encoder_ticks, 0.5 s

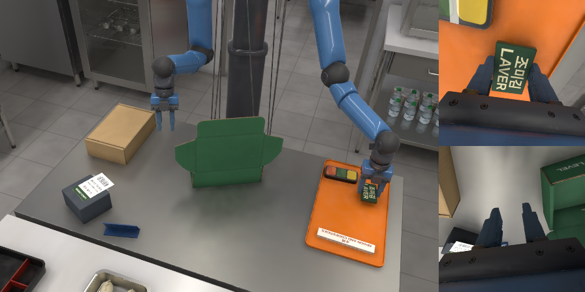R joints 22 -14 128 7 -101 -24, 374 -308 151, 26 2 -96, -7 100 0, 34. L joints 24 27 58 0 -85 -36, 546 422 33, 0 0 -100, 22 98 0, 54. Torso joints 816. Base. Camera 1573 -119 1111, -75 0 -66, -2 100 3
2303,1892,3506,2127,903,1775,34,2318,2352,2708,2045,1084,1633,54,816,0,0,2048

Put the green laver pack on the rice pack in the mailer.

2304,1892,3506,2127,903,1774,34,2283,2279,3011,2045,858,1706,52,816,0,0,2048
